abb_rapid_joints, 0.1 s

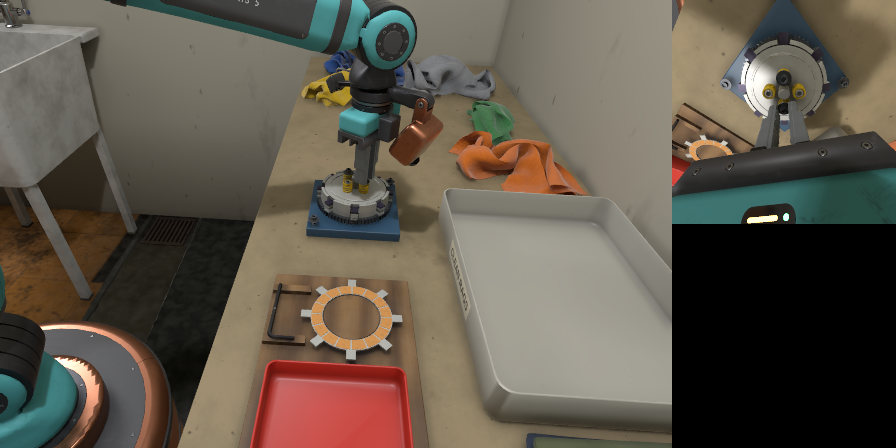R joints 2 6 100 0 74 55, 707 -19 94, -1 0 -100, 84 55 0, 14. Camera 421 -573 460, 31 73 -61, 93 -37 4
MoveAbsJ [1.7,5.7,100.1,0.1,74.3,55.1], vmax, fine, tool0;
g_MoveTo 13.7;

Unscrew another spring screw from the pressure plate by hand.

MoveAbsJ [1.6,5.7,100.0,-0.2,74.1,89.8], vmax, fine, tool0;
